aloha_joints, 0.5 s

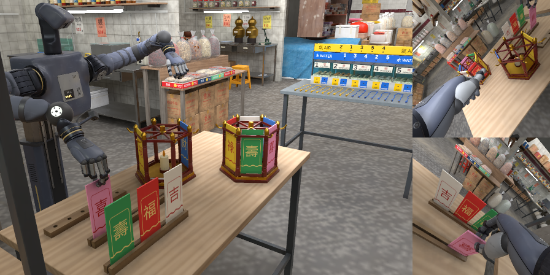R joints 110 73 -119 100 64 -50 50, 580 -435 196, 5 -1 -100, 98 -21 5, 8, tips 15 35 124, 24 58 125, 6 57 125, -10 40 66, -21 39 60. L joints 140 82 -118 116 103 -70 3, 455 333 351, 0 0 -100, -86 51 0, 0, tips 64 -96 80, 22 -63 93, 5 -64 98, -12 -60 93, -30 -54 80. Torso joints 728. Base. Camera 1205 -1152 652, -34 87 -34, 93 36 -1
[2.452, 1.431, -2.063, 2.017, 1.803, -1.218, 0.059, 0.00, 0.064, -0.096, 0.080, 0.022, -0.063, 0.093, 0.005, -0.064, 0.098, -0.012, -0.060, 0.093, -0.030, -0.054, 0.080, 1.924, 1.276, -2.072, 1.740, 1.114, -0.877, 0.880, 0.08, 0.015, 0.035, 0.124, 0.024, 0.058, 0.125, 0.006, 0.057, 0.125, -0.010, 0.040, 0.066, -0.021, 0.039, 0.060, 0.728, 0.000, 0.000, 0.000]

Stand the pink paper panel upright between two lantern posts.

[2.452, 1.431, -2.063, 2.017, 1.803, -1.218, 0.059, 0.00, 0.064, -0.096, 0.080, 0.022, -0.063, 0.093, 0.005, -0.064, 0.098, -0.012, -0.059, 0.093, -0.030, -0.054, 0.080, 1.924, 1.275, -2.072, 1.740, 1.114, -0.877, 0.880, 0.00, 0.015, 0.041, 0.124, 0.024, 0.053, 0.125, 0.007, 0.053, 0.125, -0.010, 0.040, 0.067, -0.021, 0.039, 0.060, 0.728, 0.000, 0.000, 0.000]
